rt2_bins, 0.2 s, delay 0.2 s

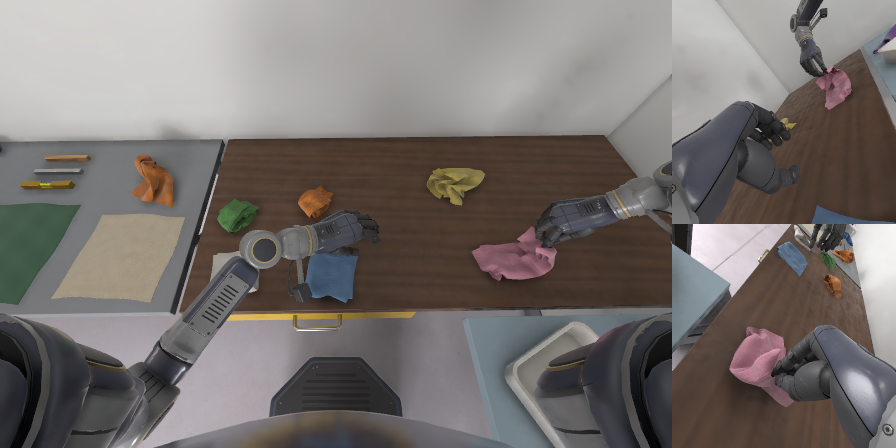R 416 -505 897, 0 0 -100, 6 100 0, 0, tips 13 44 124, 22 51 126, 2 50 125, -12 47 122, -27 49 109. L 396 -65 921, 21 -52 -83, -31 77 -56, 36, tips 15 -22 124, 21 -72 125, 4 -72 125, -12 -73 122, -28 -74 109. Base. Head 0 57. Camera 103 -2 1471, 54 0 -84, 0 -100 0

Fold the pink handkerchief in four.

0 129 135 128 131 128 130 255 128 128 128 128 128 128 128 128 128 128 128 128 128 128 128 128 128 128 128 128 128 160 128 128 128 128 128 128 128 128 128 128 128 128 128 128 128 128 128 128 128 128
